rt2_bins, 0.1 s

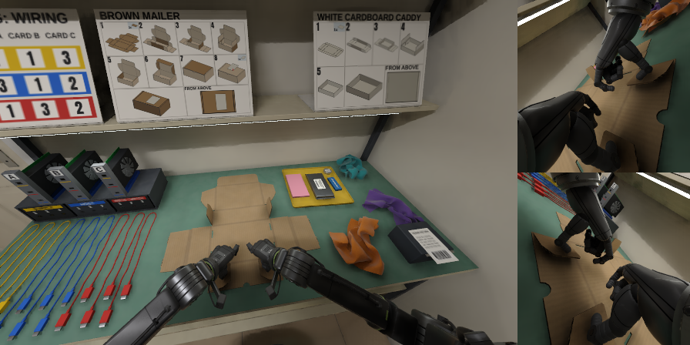R 392 -45 23, 17 13 -98, 79 57 21, 30, tips 13 10 91, 13 68 92, 5 36 62, -8 34 55, -18 33 50. L 391 44 23, 17 -12 -98, -79 57 -21, 31, tips 13 -9 91, 13 -68 91, 5 -37 63, -9 -33 55, -18 -32 50. Base. Head -8 40. Camera 136 -12 630, 75 -11 -65, -14 -99 0

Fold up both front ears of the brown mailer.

0 127 122 137 128 129 140 157 128 128 128 128 128 128 128 128 128 128 128 128 128 128 128 127 134 137 128 128 116 158 127 128 128 128 128 128 128 128 128 128 128 128 128 128 128 128 128 128 128 128
